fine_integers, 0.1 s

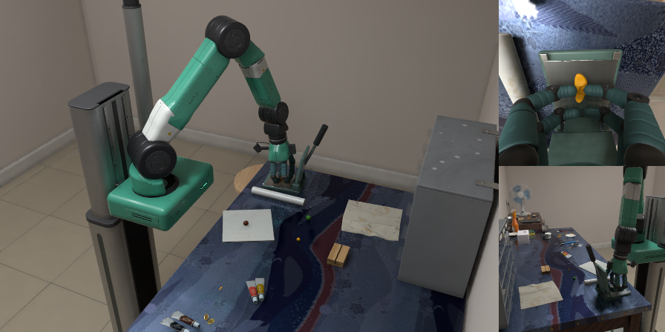R 348 327 16, 17 2 -98, -10 99 0, 9, tips 18 -14 130, 18 11 130, -18 10 130, -18 -10 130. Camera 821 -975 915, -36 77 -52, 91 42 -1
34808,32668,1606,-1506,29619,199,859,1841,-1364,13036,1842,1096,13045,-1842,1027,13042,-1842,-1035,12990

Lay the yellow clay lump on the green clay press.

34811,32654,1568,-1510,29610,195,1812,1841,-1864,13036,1842,1795,13045,-1842,1827,13042,-1842,-1735,13090
